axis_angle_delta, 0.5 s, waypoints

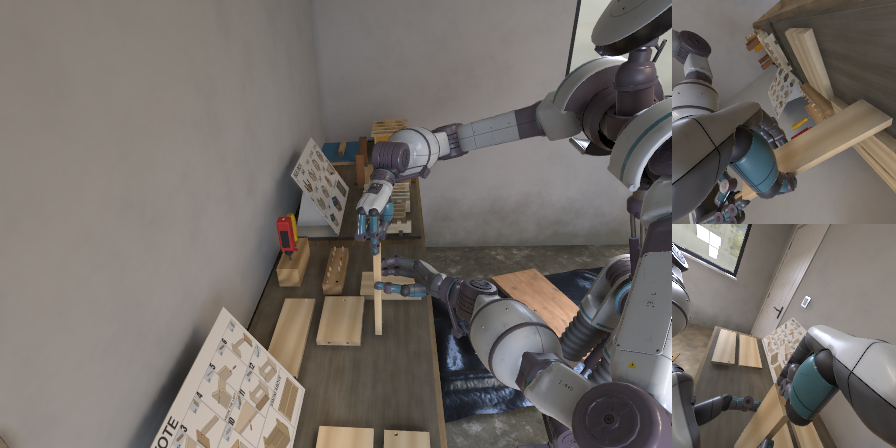R 601 72 1114, 6 35 -93, 44 83 34, 0, tips 30 54 100, 26 61 154, 8 55 93. L 587 55 1008, 100 0 2, 0 100 2, 48, tips 20 -22 153, 30 -91 155, 6 -92 154. Base. Camera 535 980 1704, 15 -86 -49, -99 -12 -9

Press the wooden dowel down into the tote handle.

right position: 0.1 0.0 3.0; rotation: -0.91 0.43 0.01 0.6; thumb: 0.0 0.0 0.0; index: 0.2 -0.7 -0.3; middle: 0.0 0.0 0.0
left position: 0.2 0.0 0.0; rotation: -0.99 -0.04 0.14 0.3; gripper: 3.4; thumb: 0.9 -4.2 -1.3; index: -0.1 2.7 -0.7; middle: 0.0 1.5 -0.5
base: 0.0 0.0 0.0
